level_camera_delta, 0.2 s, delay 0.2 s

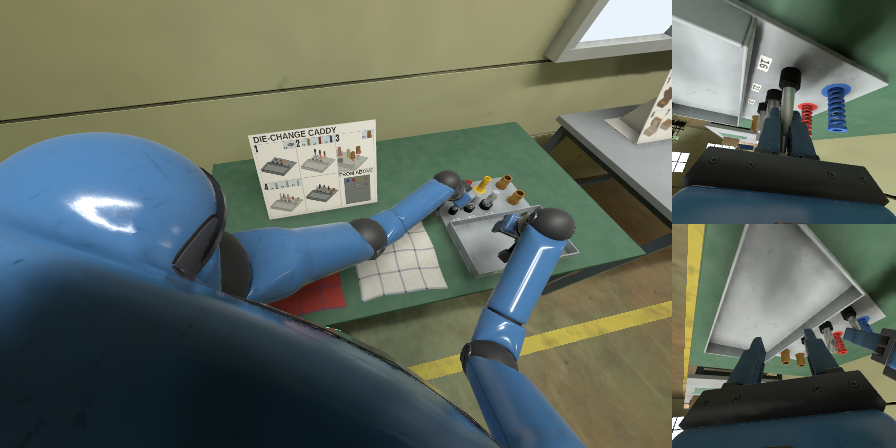R 516 626 365, 28 86 42, -84 1 54, 56. L 449 681 532, 61 73 31, -45 0 89, 15. Base. Camera 760, 0 84 54, 100 0 0

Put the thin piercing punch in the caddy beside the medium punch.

R500500500 L500517499500500500485 B500500500
